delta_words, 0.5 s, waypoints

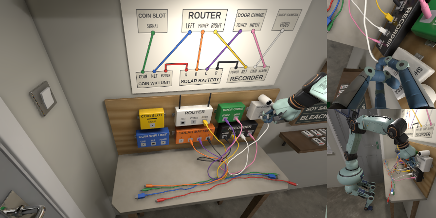R 490 435 547, -10 90 43, -9 -44 89, 12, tips 0 28 102, 6 -3 143, -7 -3 143. Base. Head -8 34. Camera 1428, 0 56 83, 100 0 0

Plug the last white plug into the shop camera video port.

R up 2 away 4 tipaway 2 cw 1 open 8t500500497i481502489m520502489 E500501
